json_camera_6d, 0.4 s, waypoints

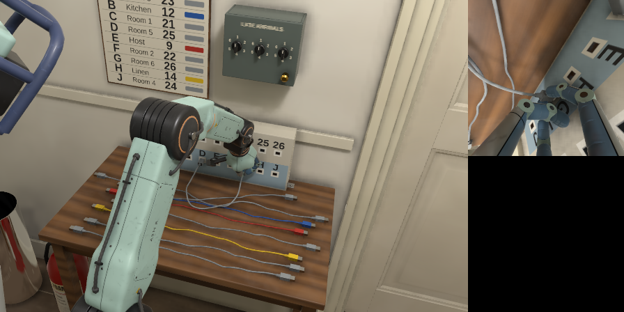R 31 49 1299, 10 47 88, 25 -87 43, 18, tips 0 26 110, 13 1 141, -13 1 142. Base. Camera 843, 6 -82 -57
{"arm": {"position": [0.031, 0.049, 1.299], "rotation": [-0.963, -0.174, 0.204, 0.248, -0.867, 0.433], "gripper": 0.018, "thumb": [0.000, 0.026, 0.110], "index": [0.013, 0.001, 0.141], "middle": [-0.013, 0.001, 0.142]}, "base": [0.000, 0.000, 0.000]}

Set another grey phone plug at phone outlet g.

{"arm": {"position": [0.031, 0.048, 1.299], "rotation": [-0.963, -0.174, 0.204, 0.248, -0.867, 0.432], "gripper": 0.034, "thumb": [0.000, 0.025, 0.109], "index": [0.023, 0.011, 0.142], "middle": [-0.023, 0.010, 0.142]}, "base": [0.000, 0.000, 0.000]}
